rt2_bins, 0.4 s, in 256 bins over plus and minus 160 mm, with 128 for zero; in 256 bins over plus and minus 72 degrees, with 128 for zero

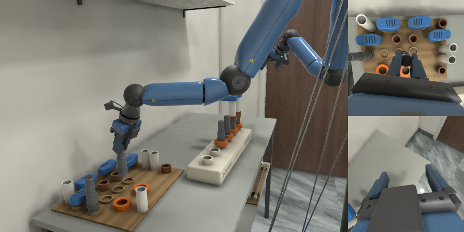R 489 -397 370, 65 -29 -71, -40 -91 0, 94. L 512 599 177, 45 7 -89, 15 -99 0, 25. Base. Camera -314 1080 542, 71 -65 -27, -68 -73 -5

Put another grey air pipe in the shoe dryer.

0 128 128 128 128 128 128 0 105 63 150 129 128 121 209 128 128 128
